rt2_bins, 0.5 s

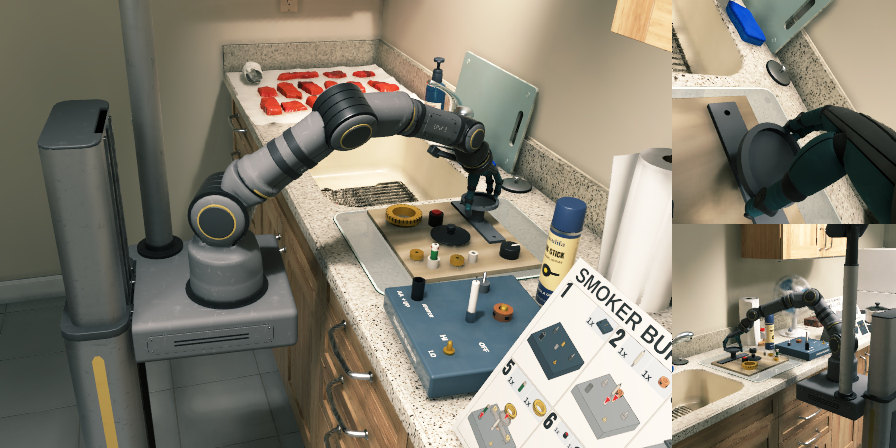R 621 161 982, 3 2 -100, 86 50 4, 75, tips 12 -6 104, 20 82 105, 5 82 105. Base. Camera 7 -1032 1611, 21 86 -47, 97 -22 4

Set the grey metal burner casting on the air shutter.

0 129 129 134 128 128 128 65 128 128 128 127 128 127 128 128 128 128 128 128
